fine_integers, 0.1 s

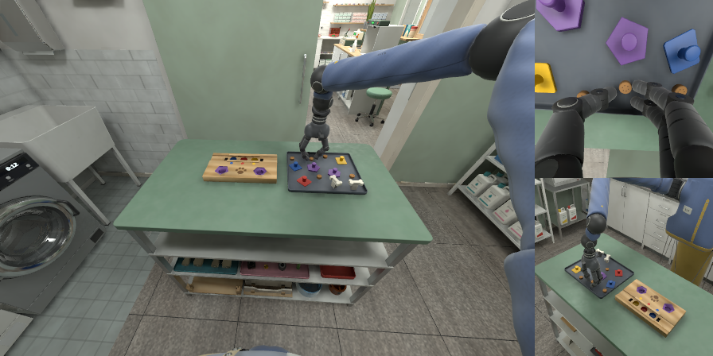R 910 -176 26, 0 1 -100, -2 100 1, 24, tips 0 -24 177, 15 23 178, -15 23 178. Base. Camera 142 0 556, 74 4 -67, 6 -100 0
90979,-17643,2634,-260,31408,93,2411,0,-2371,17664,1517,2290,17833,-1517,2291,17833,0,0,0

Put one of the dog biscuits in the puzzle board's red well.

90888,-17596,2287,-267,31362,122,2466,0,-2356,17678,1517,2304,17829,-1517,2304,17829,6,2,0
